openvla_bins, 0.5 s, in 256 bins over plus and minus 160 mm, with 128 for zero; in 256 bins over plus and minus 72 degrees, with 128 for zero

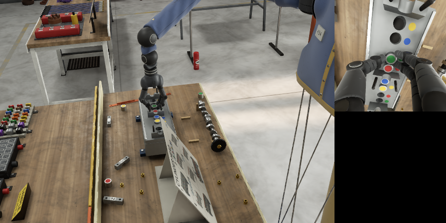R -67 -31 1859, 6 84 53, 95 -21 23, 19, tips 0 -22 177, 15 19 178, -15 19 178. Base. Camera 1081, -5 -85 -52

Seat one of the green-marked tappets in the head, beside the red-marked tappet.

128 130 128 128 128 128 6 128 130 127 128 127 128 128 126 128 128 128 128
